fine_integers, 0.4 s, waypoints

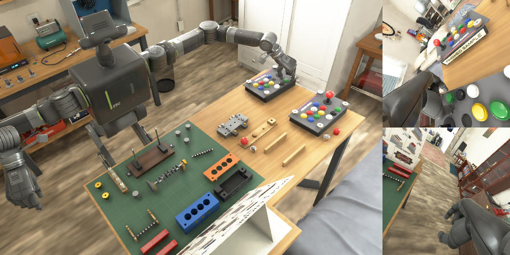R 370 -458 994, 0 0 -100, 95 -30 0, 19, tips 14 23 124, 15 71 126, 6 43 74, -10 41 66, -22 39 60. L 422 735 866, -5 21 -98, -97 -25 0, 19, tips 15 -24 124, 15 -71 126, 6 -44 70, -10 -40 62, -21 -39 55. Base. Camera 1084 -319 1735, -59 39 -70, 63 77 -10
36957,-45845,99357,25309,18592,24,1884,1445,2330,12383,1521,7100,12551,647,4328,7381,-971,4058,6562,-2157,3911,5955,42233,73514,86555,-23645,18390,2567,1918,1497,-2352,12441,1497,-7136,12565,620,-4404,6978,-1022,-3985,6159,-2108,-3928,5495,0,0,0

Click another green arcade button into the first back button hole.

36964,-45900,99328,25308,18636,54,1868,1457,2390,12386,1501,7128,12654,643,4327,7390,-978,4044,6512,-2184,4020,5819,42017,73453,88083,-24219,18683,3432,1911,1516,-2373,12445,1491,-7108,12559,615,-4420,7131,-1033,-4078,6483,-2112,-3886,5963,-6,-6,6
